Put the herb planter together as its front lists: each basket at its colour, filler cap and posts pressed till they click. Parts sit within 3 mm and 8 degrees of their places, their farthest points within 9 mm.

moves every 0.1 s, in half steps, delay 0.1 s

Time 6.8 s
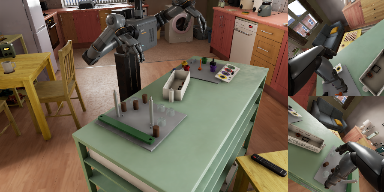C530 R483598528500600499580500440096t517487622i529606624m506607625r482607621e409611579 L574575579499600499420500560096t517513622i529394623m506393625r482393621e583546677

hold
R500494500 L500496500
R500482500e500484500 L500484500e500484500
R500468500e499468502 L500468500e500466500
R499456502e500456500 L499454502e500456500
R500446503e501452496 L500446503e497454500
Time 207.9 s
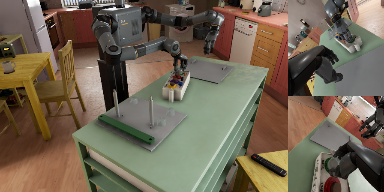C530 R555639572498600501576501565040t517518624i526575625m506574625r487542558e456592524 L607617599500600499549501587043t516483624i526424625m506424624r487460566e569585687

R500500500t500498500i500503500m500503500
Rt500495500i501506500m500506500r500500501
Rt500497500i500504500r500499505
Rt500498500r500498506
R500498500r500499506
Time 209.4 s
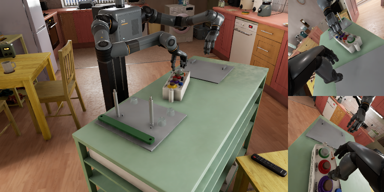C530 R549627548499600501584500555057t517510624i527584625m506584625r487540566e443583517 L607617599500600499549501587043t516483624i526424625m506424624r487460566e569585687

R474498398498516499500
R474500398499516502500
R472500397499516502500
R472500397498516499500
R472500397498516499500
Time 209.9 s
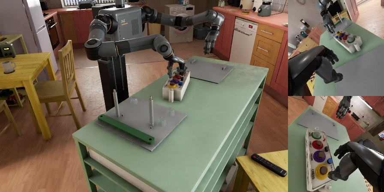C530 R540626517500600500592500540057t517510624i527584625m506584625r487540566e431580515 L607617599500600499549501587043t516483624i526424625m506424624r487460566e569585687

R471500398499516502500e478482496
R474500398499516502500
R474506398498516499500
R473516400498516499500
R473526402500516500500
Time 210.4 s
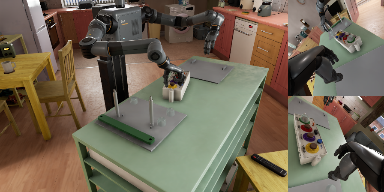C530 R533628491500600499596500527057t517510624i527584625m506584625r487540566e428578515 L607617599500600499549501587043t516483624i526424625m506424624r487460566e569585687

R476546415499514502500
R482562431497512500500
R489564454498508499500
R495556476498504499500
R497542490
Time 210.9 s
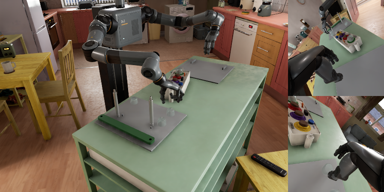C530 R528642475500600499598500518057t517510624i527584625m506584625r487540566e431584516 L607617599500600499549501587043t516483624i526424625m506424624r487460566e569585687

R498528499e507506500
R500512500
R500502500
hold
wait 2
R500506500
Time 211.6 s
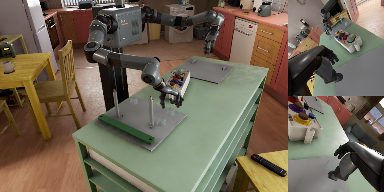C530 R528646475500600499598500518057t517510624i527584625m506584625r487540566e432584516 L607617599500600499549501587043t516483624i526424625m506424624r487460566e569585687

R500512503t500504500i500498500m500497500
R500520503t500503500i500499500m500499500
R500524500t500507500i500497500m500497500r500500498
R500526500t499500500i500500499m500499500r500500501
R500524500t500503500i500498500m500497500r500500499
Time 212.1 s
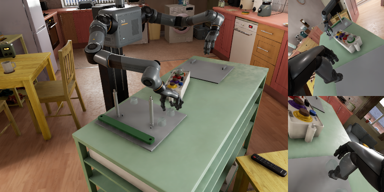C530 R528652475500600499598500517050t517515624i527581625m506581625r487540566e433587517 L607617599500600499549501587043t516483624i526424625m506424624r487460566e569585687

R500518500t500499500m500499500r500500501
R500514500
Ri500499500
hold
Rt500502500i500497500m500497500
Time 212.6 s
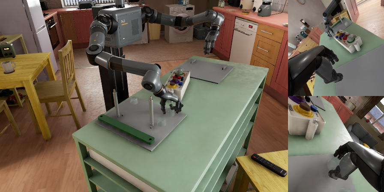C530 R528655475500600499598500518049t517514624i527580625m506579625r487540567e434588518 L607617599500600499549501587043t516483624i526424625m506424624r487460566e569585687

Rt500505500i500495500m500495500
Rm500495500
Rt500504500i500495500m500495500
Rt500504500i499495500m500495500
Rt500499500i499495500m500499500
Rt500501500i500499500m500499500
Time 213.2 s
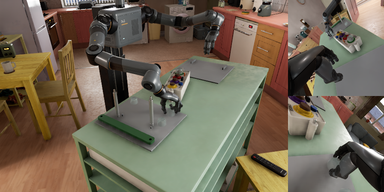C530 R528655475500600499598500518039t517518624i526573625m506573625r487540567e434588518 L607617599500600499549501587043t516483624i526424625m506424624r487460566e569585687

Rt500506499i500498499m500498499r500500499
Rt501509499m500496499r500500497
hold
Ri500496500r500500497
Rt500507499m500496499r500500497
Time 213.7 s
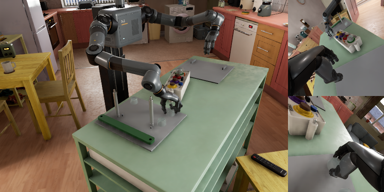C530 R528655475500600499598500518037t517519624i526573625m506573625r487540564e434588518 L607617599500600499549501587043t516483624i526424625m506424624r487460566e569585687

Rr500500497
hold
R500490500r500501497
R500478500
R500460503
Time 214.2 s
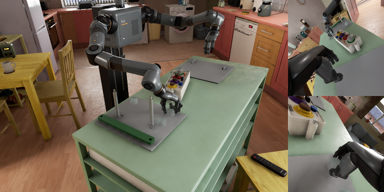C530 R528653475500600499598500518037t517519624i526572625m506573625r487541559e433587517 L607617599500600499549501587043t516483624i526424625m506424624r487460566e569585687

R501444506
R502424514
R505412524498498499500e476460489
R509412542498496499500e474458491
R512422561500496497500
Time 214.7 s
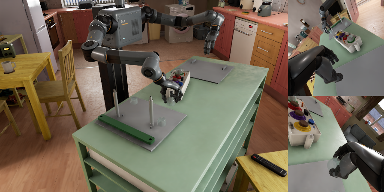C530 R529635479501600497598500518037t517519624i526572625m506573625r487541559e427579515 L607617599500600499549501587043t516483624i526424625m506424624r487460566e569585687

R517438580499494494500
R520458593498494493500
R521478598496494495500
R523492602499494494500
R522500604499494494500
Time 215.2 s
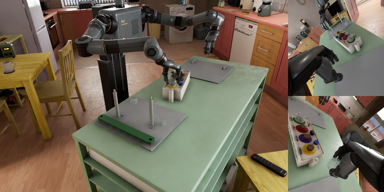C530 R535622503506600495597496523037t517519624i526572625m506573625r487541559e422576515 L607617599500600499549501587043t516483624i526424625m506424624r487460566e569585687

R522500604498492493500
R522500604498492493500
R524502605498494493500
R523502602498494493500e525522504
R523506602498492493500
